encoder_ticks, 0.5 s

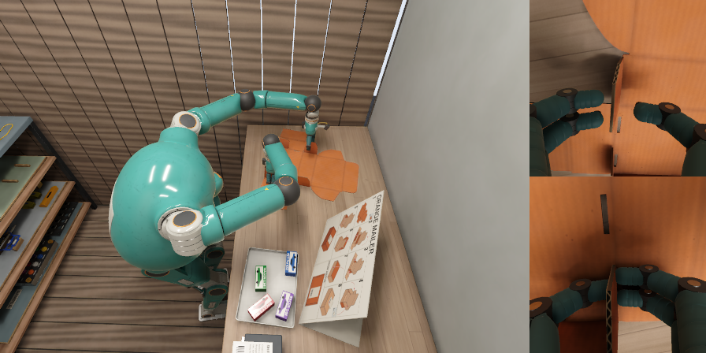R joints 112 10 -84 79 -94 80 31, 411 157 1, 7 -1 -100, -46 -89 -2, 0, tips 0 -11 127, 12 5 129, -12 5 129. L joints 88 59 -55 69 -98 91 -88, 620 301 52, 4 -4 -100, -43 -90 2, 27, tips 0 23 129, 12 -21 130, -12 -21 130. Torso joints 421. Base. Camera 203 -694 1030, 12 65 -75, 98 -20 -1
3319,2163,1088,2949,973,2961,2397,0,0,-11,127,12,5,129,-12,5,129,3049,2718,1424,2829,937,3085,1050,27,0,23,129,12,-21,130,-12,-21,130,421,0,0,2048

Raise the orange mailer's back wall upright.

3310,2155,1078,2941,967,2954,2395,0,0,-1,123,12,-4,126,-12,-4,125,3041,2714,1422,2824,933,3073,1047,13,0,17,129,12,-12,130,-12,-12,130,420,0,0,2048
